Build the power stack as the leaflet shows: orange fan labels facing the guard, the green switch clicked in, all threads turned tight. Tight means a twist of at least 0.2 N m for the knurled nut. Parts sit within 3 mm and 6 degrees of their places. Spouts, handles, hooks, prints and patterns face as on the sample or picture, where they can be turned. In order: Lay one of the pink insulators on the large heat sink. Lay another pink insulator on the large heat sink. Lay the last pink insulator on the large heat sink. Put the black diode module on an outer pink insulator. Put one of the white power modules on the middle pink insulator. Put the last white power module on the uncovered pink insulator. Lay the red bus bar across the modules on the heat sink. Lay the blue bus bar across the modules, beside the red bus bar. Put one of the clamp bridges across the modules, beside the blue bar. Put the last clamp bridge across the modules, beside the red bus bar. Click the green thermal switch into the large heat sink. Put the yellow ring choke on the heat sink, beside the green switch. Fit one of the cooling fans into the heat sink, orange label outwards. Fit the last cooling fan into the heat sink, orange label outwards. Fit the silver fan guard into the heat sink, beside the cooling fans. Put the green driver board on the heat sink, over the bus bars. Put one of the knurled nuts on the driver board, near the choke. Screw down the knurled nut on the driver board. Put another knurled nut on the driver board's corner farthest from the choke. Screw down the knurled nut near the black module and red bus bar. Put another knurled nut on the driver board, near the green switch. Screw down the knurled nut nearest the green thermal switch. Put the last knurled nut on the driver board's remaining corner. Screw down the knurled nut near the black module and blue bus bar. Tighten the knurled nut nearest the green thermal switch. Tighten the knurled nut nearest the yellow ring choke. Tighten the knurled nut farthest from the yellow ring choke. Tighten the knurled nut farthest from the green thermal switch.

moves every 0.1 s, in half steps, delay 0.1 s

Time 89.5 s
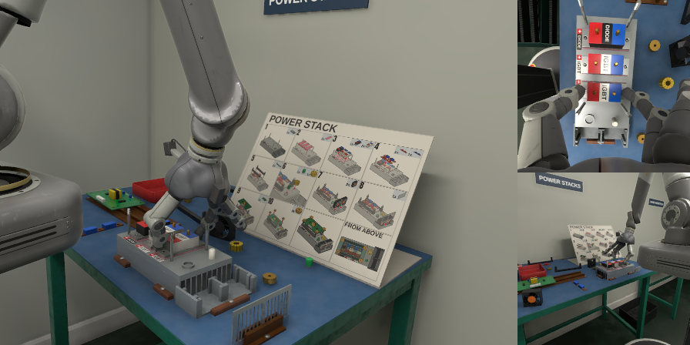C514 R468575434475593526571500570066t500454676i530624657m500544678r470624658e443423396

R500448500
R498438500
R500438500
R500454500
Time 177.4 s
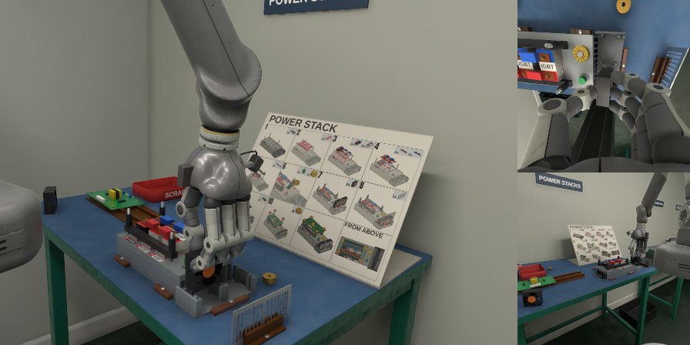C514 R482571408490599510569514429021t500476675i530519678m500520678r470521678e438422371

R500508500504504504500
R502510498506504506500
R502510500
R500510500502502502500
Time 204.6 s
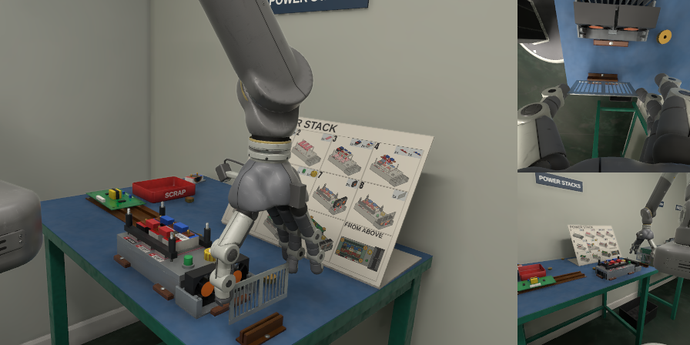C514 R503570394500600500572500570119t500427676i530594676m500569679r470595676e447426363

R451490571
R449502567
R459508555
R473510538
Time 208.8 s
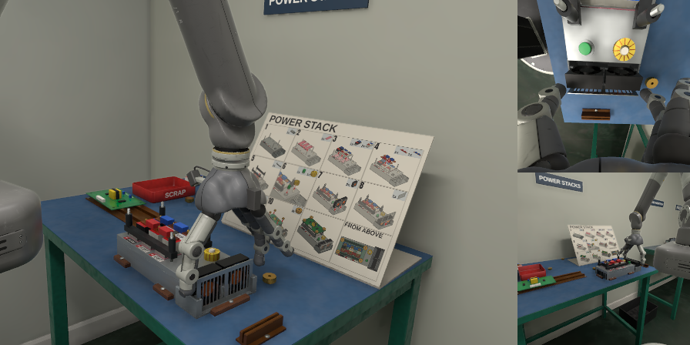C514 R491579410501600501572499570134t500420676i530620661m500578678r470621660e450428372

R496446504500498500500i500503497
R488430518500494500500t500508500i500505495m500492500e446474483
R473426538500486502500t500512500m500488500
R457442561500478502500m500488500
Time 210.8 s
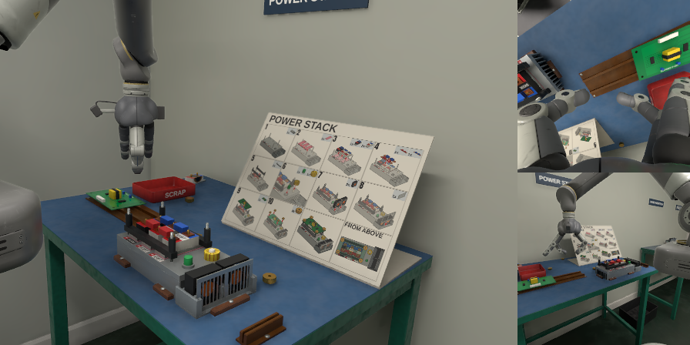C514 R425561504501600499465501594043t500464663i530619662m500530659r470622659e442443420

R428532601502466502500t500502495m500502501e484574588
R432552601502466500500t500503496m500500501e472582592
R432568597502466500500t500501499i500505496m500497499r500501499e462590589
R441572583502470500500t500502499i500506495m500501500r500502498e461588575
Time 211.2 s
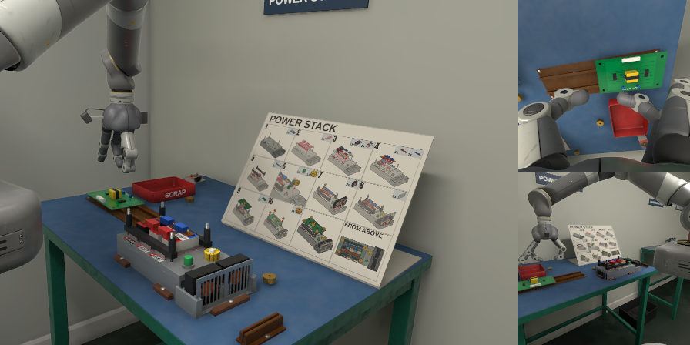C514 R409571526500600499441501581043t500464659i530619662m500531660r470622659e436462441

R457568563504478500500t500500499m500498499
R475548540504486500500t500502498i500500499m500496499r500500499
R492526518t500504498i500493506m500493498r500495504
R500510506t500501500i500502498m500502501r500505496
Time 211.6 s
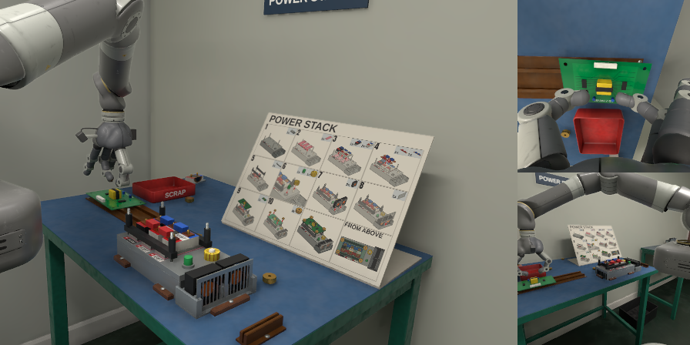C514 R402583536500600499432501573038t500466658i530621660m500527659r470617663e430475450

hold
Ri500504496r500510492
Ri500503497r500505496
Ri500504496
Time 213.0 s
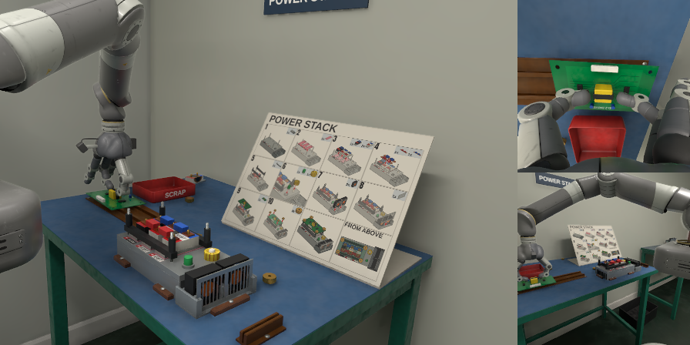C514 R402590536500600500432500574041t500466658i530622660m500531660r470625657e430478451

R500502500
hold
Rt500505500i500503497m500496500
Rt500513500m500488500
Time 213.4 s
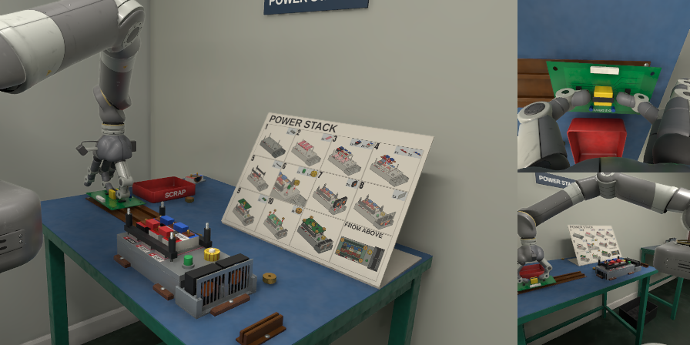C514 R402590536500600500432500574040t500467658i530622660m500531660r470625657e430478451

Rm500488500
Rt500501499i500503497m500498499r500499501
Rt500502497i500501499m500493495r500496504
Rt500507495i500497502m500485491r500493506
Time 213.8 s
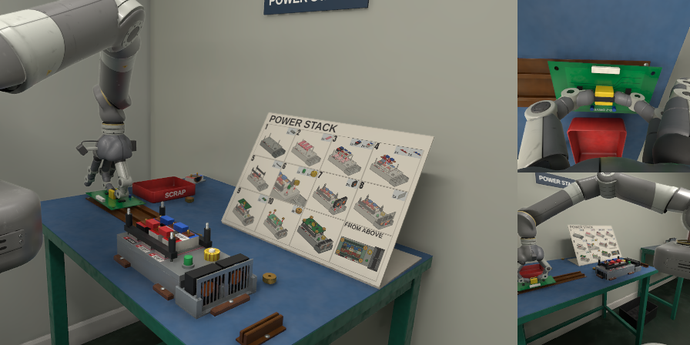C514 R402590536500600500432500574030t500472658i530620661m500526660r470624658e430478451

Rt500510495i500494505m500483491r500492507
Rt500512495i500493505m500482492r500490508
Ri500495504r500493505
Ri500496503r500494504
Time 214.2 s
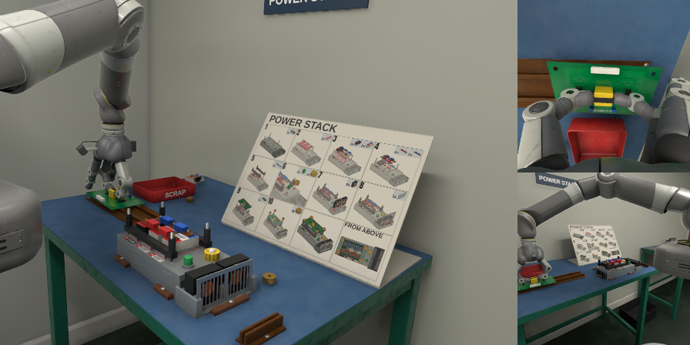C514 R402590536500600500432500574027t500474657i530612668m500524659r470613667e430478451

Ri500495503r500496503
R500498500i500497502m500482492r500495503
R500492500
R502480496i500497502r500498501
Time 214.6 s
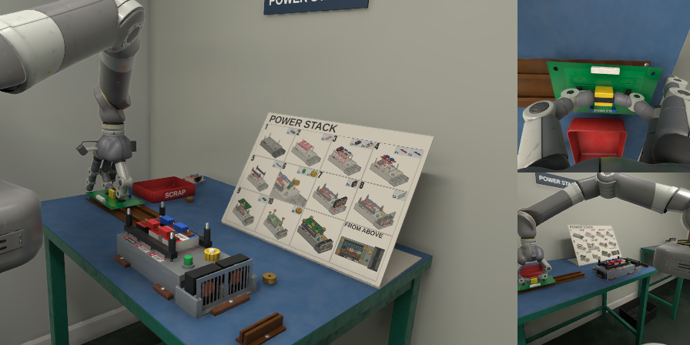C514 R402590536500600500432500574027t500474657i530608670m500524659r470606671e430478451

R508456484i500497501r500497502
R519434468
R537418443i500498501r500497502e539424445
R551412417i500494503r500499500e549410423
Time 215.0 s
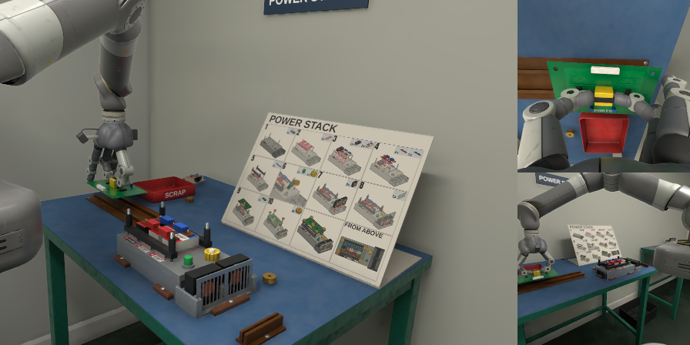C514 R406577529500600501432500574027t500474657i530604672m500524659r470604673e435466443

R560418401e548406409
R564430393498498500500
R566456391i500496502r500497501
R566478391r500496502
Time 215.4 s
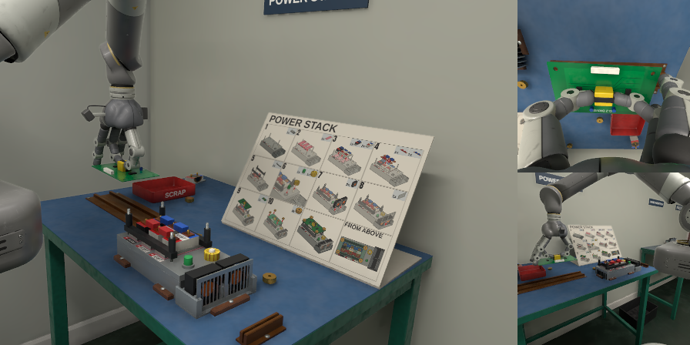C514 R420562506500600501432499573027t500474657i530599674m500524659r470602673e444446421

R566492391r500495502
R566498391r500495502
R566500391498498500500e515462414
R566500391
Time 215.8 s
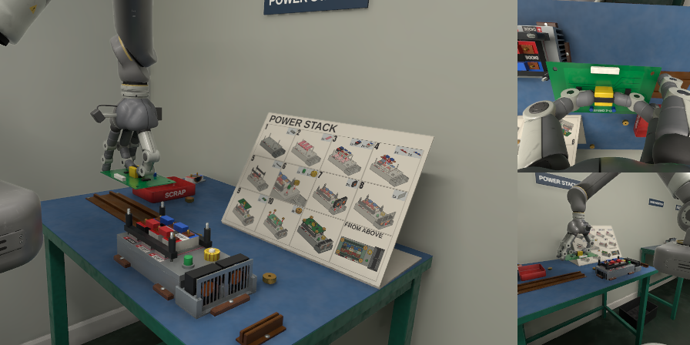C514 R435561482500600501431499572027t500474657i530599675m500524660r470598675e448435401

R568500391
R566500393
R562500395498498502500
R560500399
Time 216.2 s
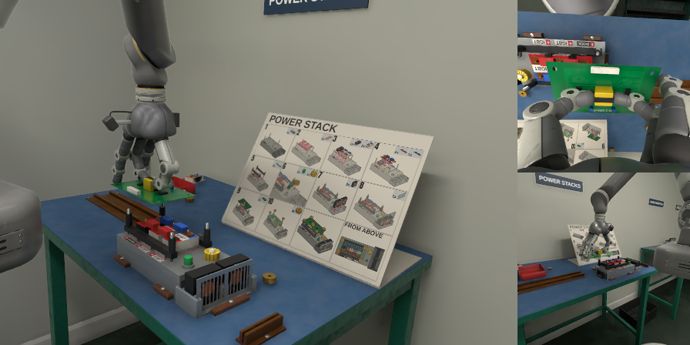C514 R450561458500600501430499572027t500474657i530598675m500524660r470598675e445427382

R549502419
R535508441
R521512466
R508514488498500498500
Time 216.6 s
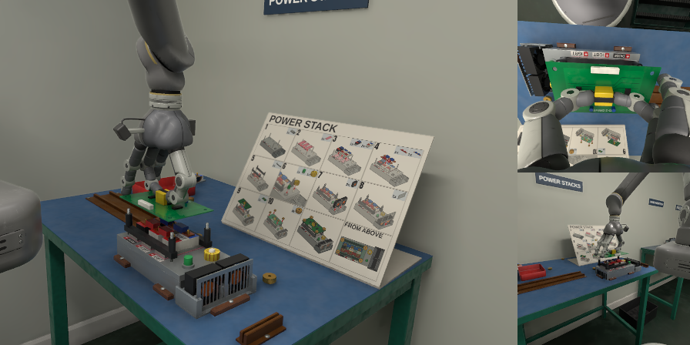C514 R458562444499600501430499571027t500474657i530598675m500524660r470598675e443425374

R502510498
hold
R500498500
hold
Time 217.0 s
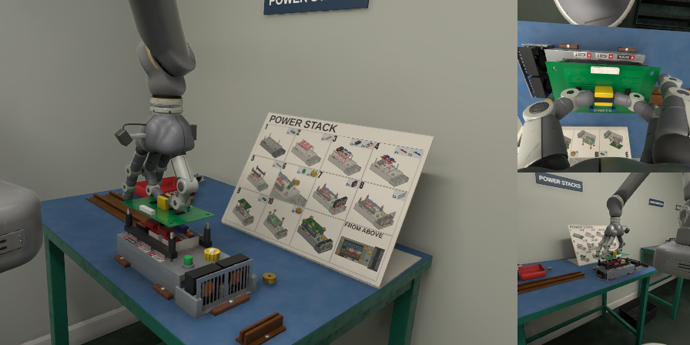C514 R458564444500600500430500571027t500474657i530598675m500524660r470598675e443425375

hold
R500500500
R500504498500500502500
R500508498502500502500
R502510498502500502500
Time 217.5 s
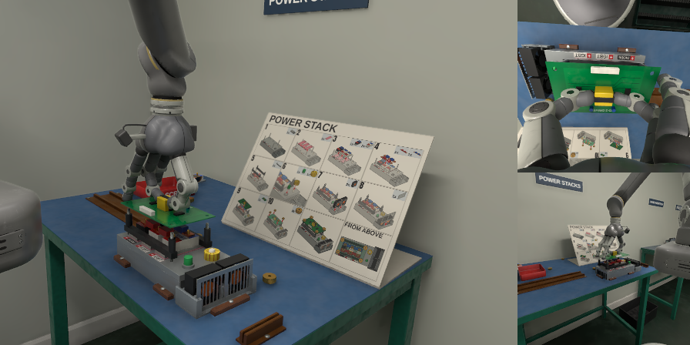C514 R458565443499600501430499571027t500474657i530598675m500524660r470598675e444425375

R500510498502500502500e516508494
R500510500
R500510500
R500510500
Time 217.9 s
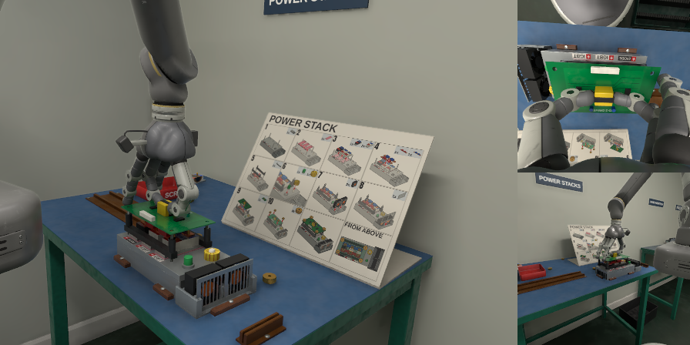C514 R459567443498600501430498571027t500474657i530598675m500524660r470598675e447427375

R500510500
R500510500
R500510500t500508497m500486494
R500506500t500503499i500499500m500495498r500499500
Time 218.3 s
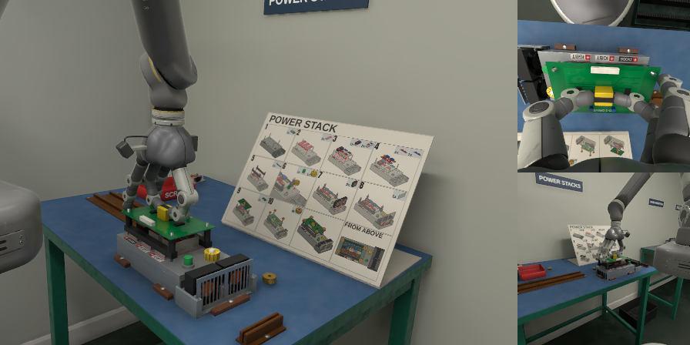C514 R458570443498600501430498571027t500474657i530598675m500524660r470598675e449428376

Rt500499500i500501500m500501500r500501500
Rt500498500i500501500m500502500r500500501
Rt500497500i500499500m500503500r500499500
Rt500496500i500499500m500503499r500499500
Rt500495501i500512493m500504500r500506497
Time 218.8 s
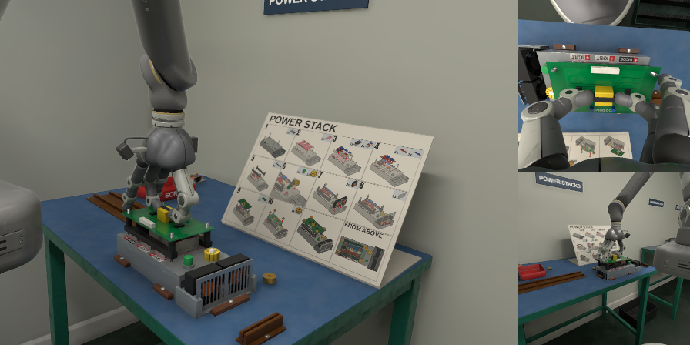C514 R459570443498600502430498571033t500471658i530598675m500527660r470598675e449428376

Rt500496500i500518489r500515492
Rt500498500i500517489r500520487
Ri500514490r500515489
Ri500510492r500512490
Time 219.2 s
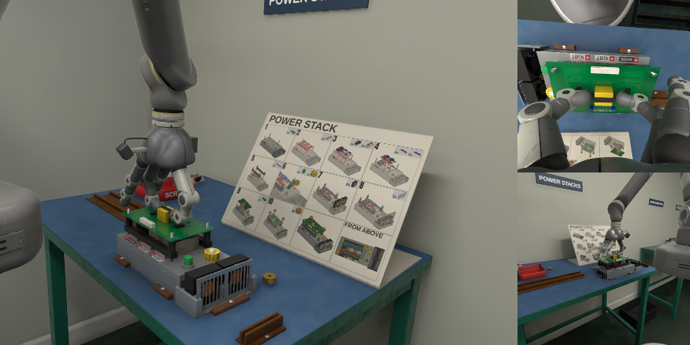C514 R459570443498600502430498571040t500467658i530615665m500531660r470614665e449428376

Ri500507494r500508494
Rr500505496
hold
hold
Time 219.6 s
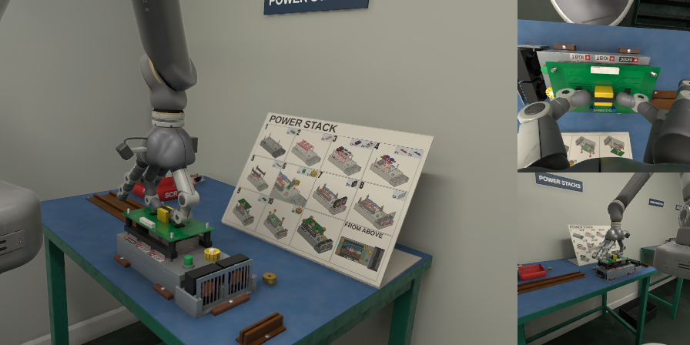C514 R459570443498600501430498571040t500467658i530624657m500531660r470624658e449428376

R500492500r500501499
R500480500
R502468504500502500500
R504462512500506500500t500501500
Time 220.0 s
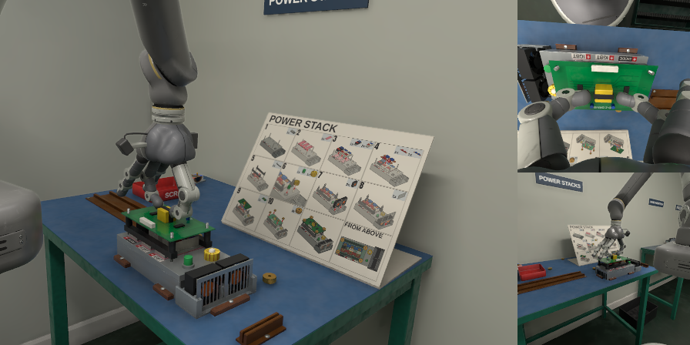C514 R459566443499600502430498572040t500467658i530624657m500531660r470625657e446426374

R511474534500516500500t500503499i500499501m500496498r500498502
R519492556498528500500t500502500i500501500m500498500r500500501
R529508583498540500500t500504499i500498502m500495498r500498502e553536555
R534520599498546500500t500501501i500500499m500500501r500500499e561548571
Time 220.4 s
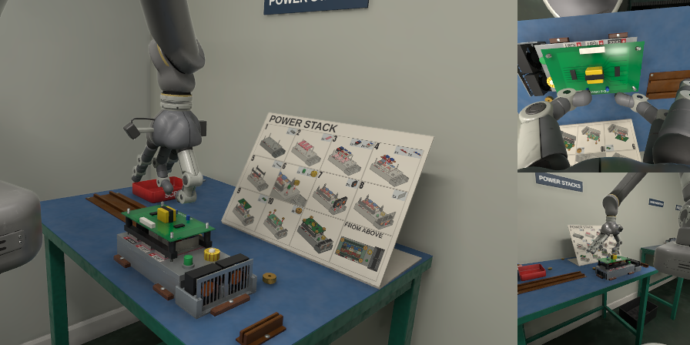C514 R463563456499600501447499585035t500469657i530625657m500528659r470624657e451430381

R532542595498546500500t500502499i500499501m500496499r500499501e553556583
R527562584500540498500t500499500i500503497m500501501r500504496e543560583
R519572558500528498500t500499500e535554569
R511576532502516498500i500503497r500503497e527546552
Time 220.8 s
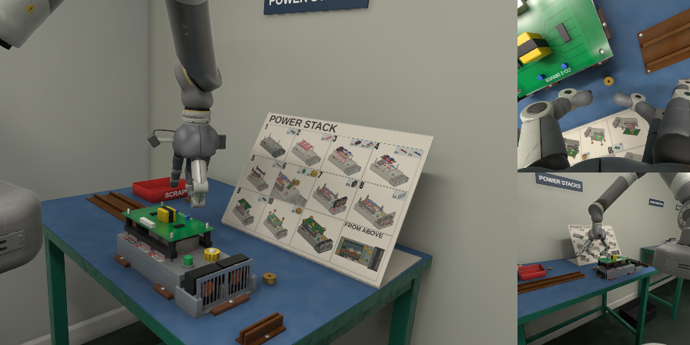C514 R469575474499600499474501597034t500470657i530623659m500527659r470622659e461443399

R506570512i500503497r500504497e519536536
R500558502e516528524
R498538500502500498500r500502498e510518514
R500520498
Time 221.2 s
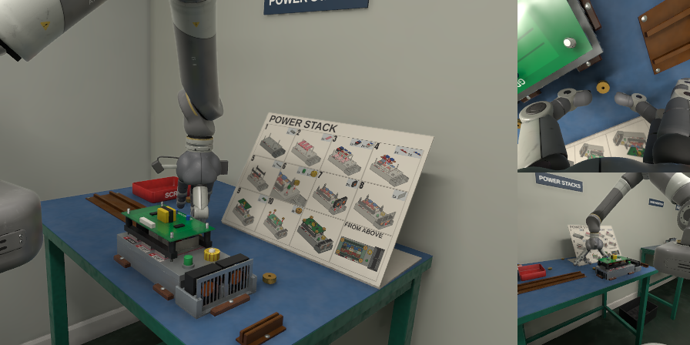C514 R469588475500600500477500597035t500469657i530622659m500528660r470625657e465450405

hold
R500500500
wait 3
R500502500
R500506500
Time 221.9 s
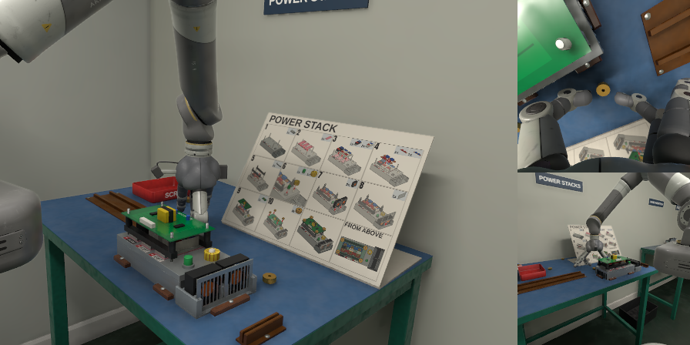C514 R469589475500600500477500597035t500469657i530622659m500528660r470625657e465450406

R500514500
R500520500
R500522500
R500520500
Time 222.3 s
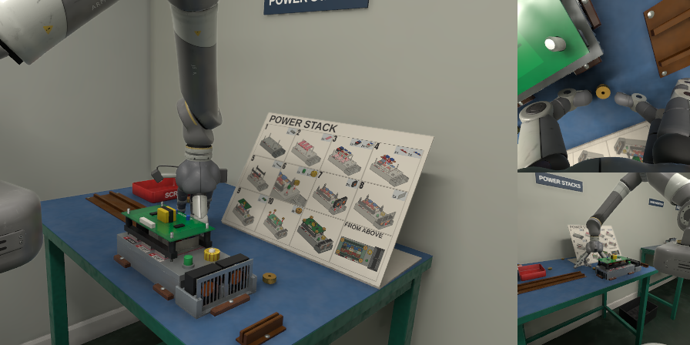C514 R469593475500600500477500597035t500469657i530622659m500528660r470625657e466452407

R500514500
R500508500
hold
hold
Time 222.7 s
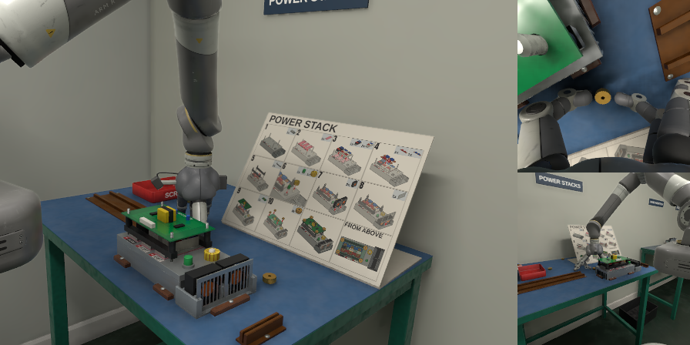C514 R469595475500600500477500597035t500469657i530622659m500528660r470625657e467454408

Rt500504500i500503497m500496500
Rt500512500m500489500
Rt500502500i500502498m500498499r500499501
Rt500501500i500503497m500498500r500500499
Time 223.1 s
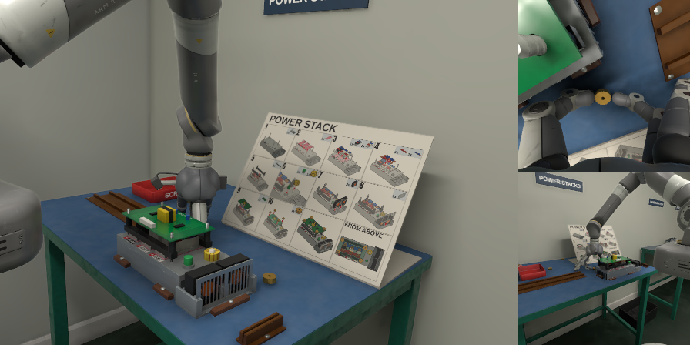C514 R469595475500600500477500597022t500476658i530621660m500521660r470624657e467453408

Rt500497500m500499500r500500499
Rt500500499i500502498m500495499r500498502
Rt500502499i500497502m500493498r500496504
Rt500505500i500504496m500496500r500501500
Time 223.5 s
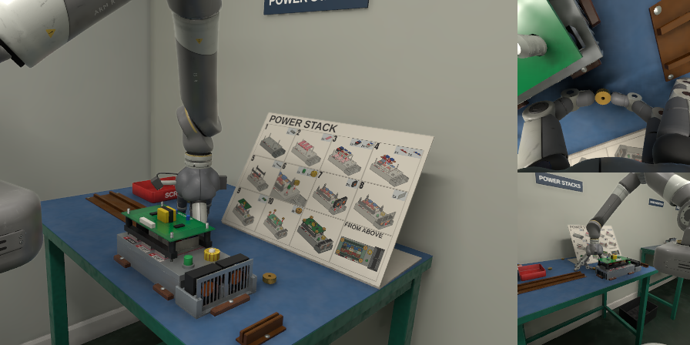C514 R469595475500600500477500597022t500474657i530619662m500519659r470623658e467453408

Rt500501500m500501500
Rt500502499i500505496m500498499r500499500
Rt500502498i500499501m500495497r500494505
Ri500494504r500490508
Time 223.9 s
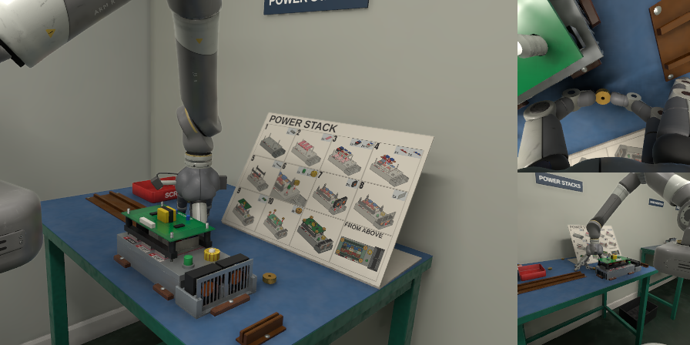C514 R469595475500600500477500597021t500475657i530620661m500519659r470619662e467453408

Rt500503499i500491507m500494498r500492506
Ri500492506r500493505
Ri500492506r500494504
Rt500504499
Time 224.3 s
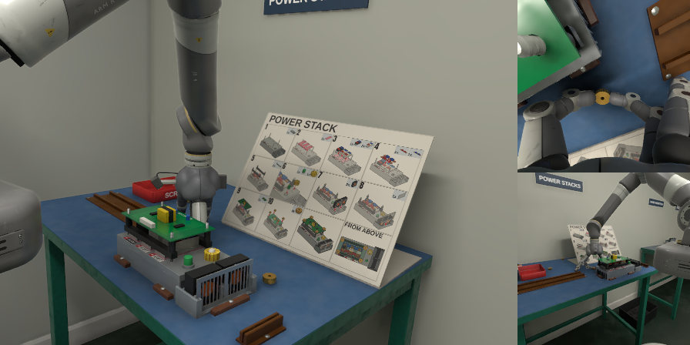C514 R469595476500600502477499597020t500475657i530614666m500518659r470613667e467453408

R502502496r500496503
R502500494
R500498494
R500492494
